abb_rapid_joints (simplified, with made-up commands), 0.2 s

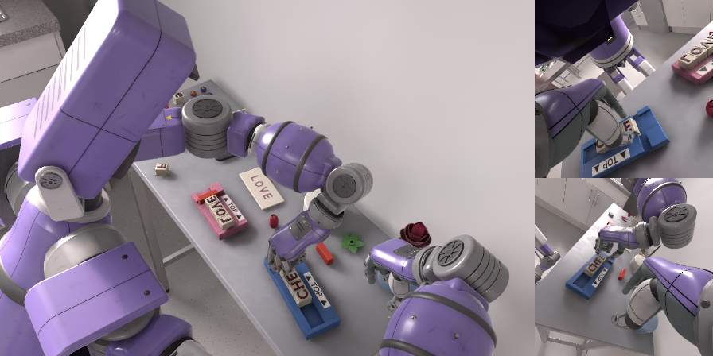R joints 116 74 -74 95 122 -83 -58, 459 -306 1012, -1 0 -100, 16 99 0, 24, tips 15 20 124, 15 75 125, 6 43 74, -10 40 66. L joints 118 -12 -92 57 122 -106 -115, 400 -129 931, 0 0 -100, 99 -16 0, 15, tips 15 -27 124, 15 -69 125, 6 -45 63, -10 -42 56. Torso joints 385. Base. Camera 48 -531 1718, 42 56 -72, 81 -59 1
T_ROB_R: MoveAbsJ [115.6,74.3,-74.0,95.3,122.1,-83.1,-58.5], v10, fine, tool0;
T_ROB_R: g_MoveTo 24.1;
T_ROB_R: Set_thumb [14.8,19.8,124.0];
T_ROB_R: Set_index [14.6,74.5,125.4];
T_ROB_R: Set_middle [6.5,43.2,74.1];
T_ROB_R: Set_ring [-9.9,40.3,66.0];
T_ROB_L: MoveAbsJ [118.0,-12.0,-91.7,57.4,122.4,-105.7,-115.5], v10, fine, tool0;
T_ROB_L: g_MoveTo 14.9;
T_ROB_L: Set_thumb [14.7,-27.2,123.8];
T_ROB_L: Set_index [15.2,-69.1,125.2];
T_ROB_L: Set_middle [6.1,-44.9,63.4];
T_ROB_L: Set_ring [-9.9,-42.4,56.0];
Set_torso [384.8];
Set_base [0.0,0.0,0.0];

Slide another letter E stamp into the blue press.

T_ROB_R: MoveAbsJ [115.6,74.2,-74.0,95.3,122.0,-83.1,-58.4], v10, fine, tool0;
T_ROB_R: g_MoveTo 24.2;
T_ROB_R: Set_thumb [14.9,19.7,124.0];
T_ROB_R: Set_index [14.4,74.4,125.4];
T_ROB_R: Set_middle [6.5,43.3,74.4];
T_ROB_R: Set_ring [-9.9,40.3,65.9];
T_ROB_L: MoveAbsJ [118.6,-5.1,-89.9,66.7,123.9,-103.4,-108.6], v200, fine, tool0;
T_ROB_L: g_MoveTo 22.6;
T_ROB_L: Set_thumb [14.7,-20.5,123.8];
T_ROB_L: Set_index [15.2,-73.9,125.2];
T_ROB_L: Set_middle [6.1,-43.9,66.9];
T_ROB_L: Set_ring [-9.9,-41.4,59.5];
